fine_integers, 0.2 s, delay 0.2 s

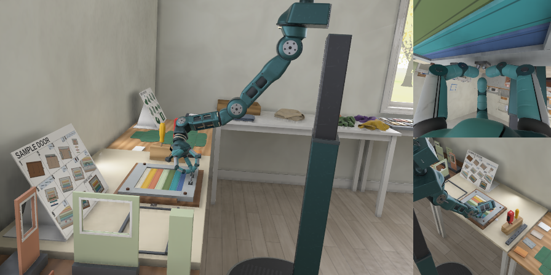R 418 200 852, -62 33 -71, -62 -76 19, 15, tips 0 -16 136, 14 8 136, -13 8 136. Base. Camera -37 1610 1379, 27 -93 -24, -96 -29 7
41787,20025,85220,-26261,10565,11614,1470,0,-1565,13587,1411,815,13628,-1299,750,13607,0,0,0

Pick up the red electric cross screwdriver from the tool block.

41807,19985,88677,-26642,10699,10642,1491,0,-1566,13589,1297,807,13624,-1399,750,13607,-2,0,-1
